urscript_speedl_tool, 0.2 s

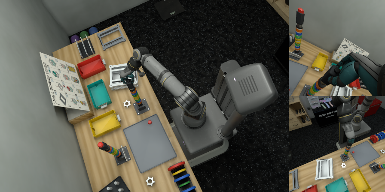R -265 1108 540, 2 98 -20, -100 0 -9, 15, tips 13 19 104, 13 56 105, 5 37 60. Base. Camera 2268, -15 92 37, 99 16 0

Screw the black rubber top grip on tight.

speedl(in_tool([-0.001, -0.002, 0.002, -0.08, 0.00, 0.38]), a=5)
rq_move(255)
set_thumb([0.000, 0.007, -0.001])
set_index([0.000, 0.000, 0.000])
set_middle([0.000, 0.000, -0.011])
set_base([0.000, 0.000, 0.00])
